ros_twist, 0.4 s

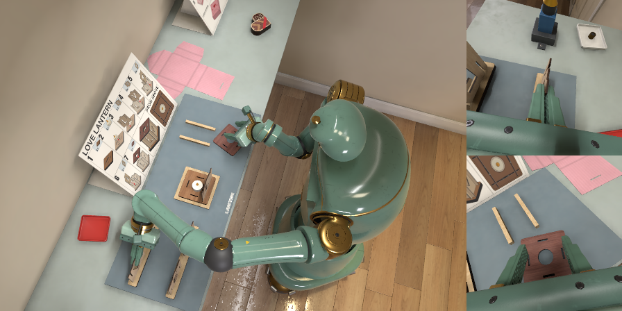R 456 -156 885, 62 -32 -72, -46 -89 0, 54. L 657 383 905, 6 69 -72, 100 -9 -1, 3. Camera 356 620 2299, 5 -43 -90, -98 -21 4

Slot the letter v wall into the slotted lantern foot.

right_twist: {linear: {x: 0.000, y: 0.000, z: 0.000}, angular: {x: 0.00, y: 0.00, z: 0.00}}
right_gripper: {position: 0.054}
left_twist: {linear: {x: -0.001, y: -0.002, z: 0.042}, angular: {x: 0.00, y: 0.00, z: -0.02}}
left_gripper: {position: 0.000}
